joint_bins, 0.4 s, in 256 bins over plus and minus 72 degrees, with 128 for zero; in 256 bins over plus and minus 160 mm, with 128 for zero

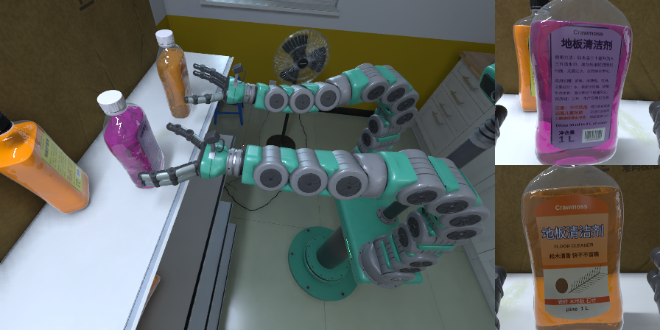R joints -12 3 -1 24 29 -9 63, 782 -122 556, 98 0 17, 0 -100 0, 126, tips 0 -76 146, 12 74 147, -12 73 147. L joints -3 4 -1 20 -21 -2 113, 812 137 560, 99 -11 5, -11 -99 -1, 126, tips 0 76 145, 12 -74 146, -12 -74 146. Camera 631 447 930, -1 -60 -80, -100 -1 3

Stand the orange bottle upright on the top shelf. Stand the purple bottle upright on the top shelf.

125 122 126 133 132 127 128 255 128 128 128 128 128 128 128 128 128 129 122 128 134 131 127 125 255 128 128 128 128 128 128 128 128 128
